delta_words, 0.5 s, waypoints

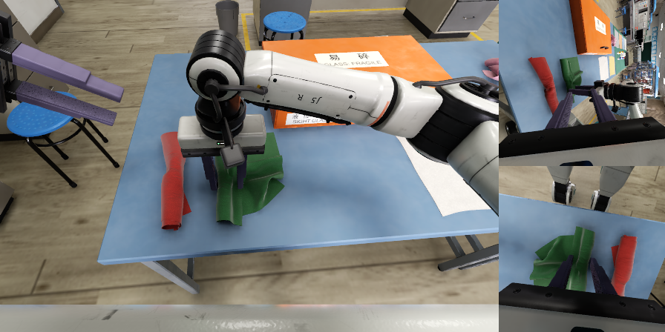R -47 413 249, -4 100 0, -100 -4 -9, 43. L -217 242 285, 82 57 8, 57 -82 5, 45. Base. Head 0 55. Camera 459, 0 82 57, 100 0 0

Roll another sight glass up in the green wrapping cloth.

R right 63 up 37 near 3 tipaway 0 close 18 L right 0 B500500500
